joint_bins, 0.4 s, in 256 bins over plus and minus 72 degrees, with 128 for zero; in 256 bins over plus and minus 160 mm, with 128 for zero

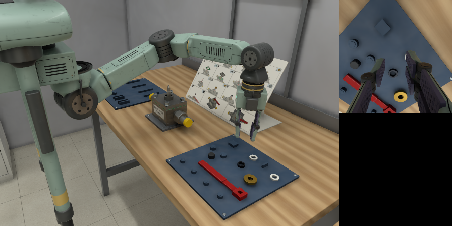R joints -8 110 88 87 70 93 -128, 659 -336 88, 0 0 -100, 75 -67 -1, 34. Torso joints 590. Base. Camera 73 -834 534, 46 76 -46, 85 -52 0

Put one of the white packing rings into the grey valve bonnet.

137 125 137 119 131 123 87 72 128 128 128 128
